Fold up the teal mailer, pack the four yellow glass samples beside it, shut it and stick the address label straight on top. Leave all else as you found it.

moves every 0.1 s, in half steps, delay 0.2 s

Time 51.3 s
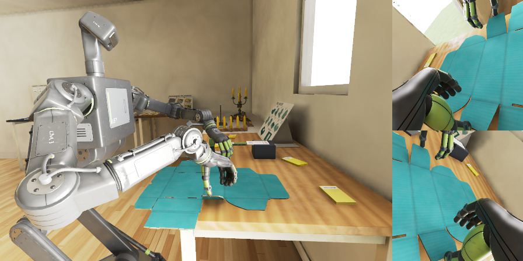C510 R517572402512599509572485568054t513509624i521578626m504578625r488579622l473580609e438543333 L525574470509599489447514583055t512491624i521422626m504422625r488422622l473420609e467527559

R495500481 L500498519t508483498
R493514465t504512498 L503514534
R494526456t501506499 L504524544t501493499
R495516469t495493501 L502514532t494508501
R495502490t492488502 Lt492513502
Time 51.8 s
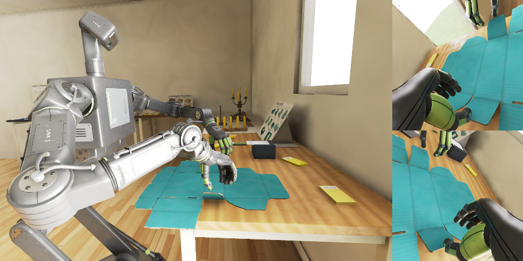C510 R516573396511599510572485567034t524529622i521578626m504578625r488579622l473580609e433541329 L526575476508599488447515583034t524471622i521422626m504422625r488422622l473420609e463526563

Rt493488502 L499496502t493512502
hold
Rt498497500
hold
hold
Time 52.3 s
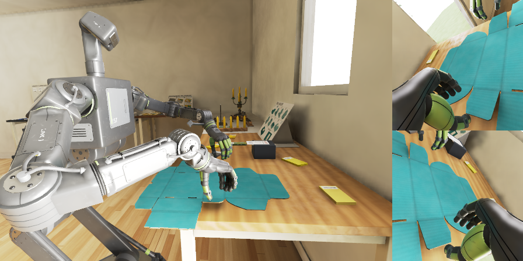C510 R516574393512599511572484567047t515516625i521578626m504578625r488579622l473580609e432541329 L526576479509599487446515583047t515483625i521422626m504422625r488422622l473420609e462526564

R499500502
hold
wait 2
R492512498506500494500 L494514506493500496500
R487526494513500487500 L490528513485500491500
R484532492514500485500 L487534518481500489500
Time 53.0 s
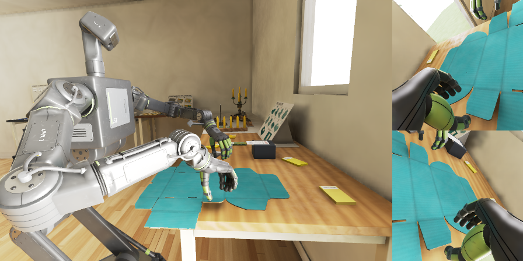C510 R516575394512599511572483567047t515516624i521578626m504578625r488579622l473580609e430541328 L526576479509599486447516583047t515483625i521422626m504422625r488422622l473420609e461526565

R485530493513500487500 L488530516484500488500
R490518497508500491500 L494518510
L498506503
Le502496501
hold
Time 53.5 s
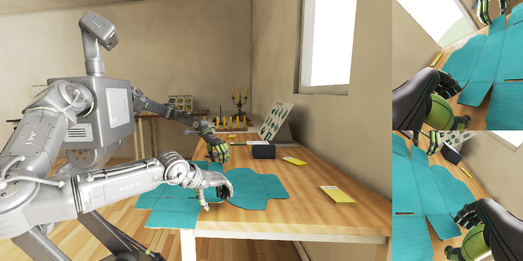C510 R513582392523595521570469565047t515516624i521578626m504578625r488578622l473580609e422542326 L524583482517595475449530580047t515483625i521422626m504422625r488422622l473420609e455528568

hold
R499496513 L497496486
R501496526 L495496474
R502498527 L495496474
R502496520 L495496481
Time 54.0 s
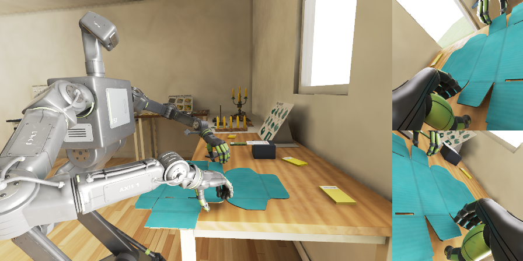C510 R513582394523595521570469565047t515516624i521578626m504578625r488578622l473580609e423544328 L524583480517595475449530580047t515483625i521422626m504422625r488422622l473420609e456529567

R501490514499500502500 L497490486
R500484512 L497484489502500501500
R502478515496500502500 L500476484505500503500
R508472521495500504500 L502470473507500504500t500500499
R512468531494500506500 L503470464507500504500t500500499
